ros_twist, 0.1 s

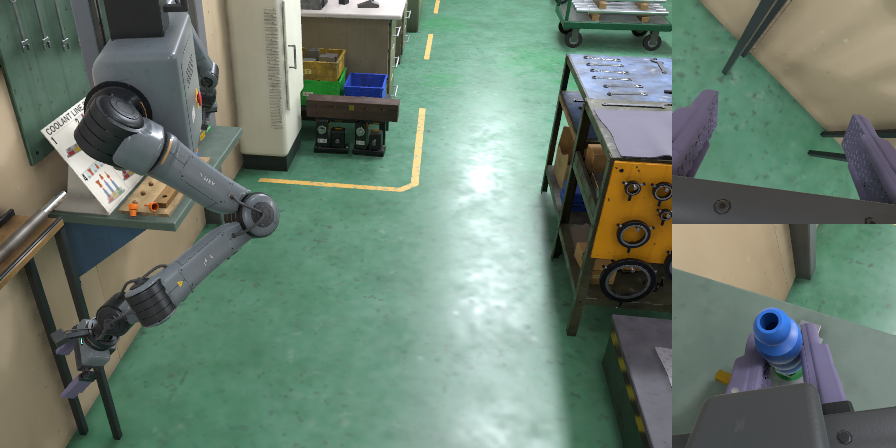R 2 -857 874, 19 -74 -64, -97 -25 0, 26. L 195 375 816, 66 -7 -74, 26 -91 32, 94. Base. Camera -276 1398 1791, -8 -84 -53, -99 10 -1

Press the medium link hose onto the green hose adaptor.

right_twist: {linear: {x: -0.007, y: -0.018, z: 0.043}, angular: {x: -0.12, y: -0.01, z: -0.05}}
right_gripper: {position: 0.001}
left_twist: {linear: {x: 0.000, y: 0.000, z: 0.000}, angular: {x: 0.00, y: 0.00, z: 0.00}}
left_gripper: {position: 0.094}
cmd_vel: {linear: {x: 0.000, y: 0.000}, angular: {z: 0.00}}
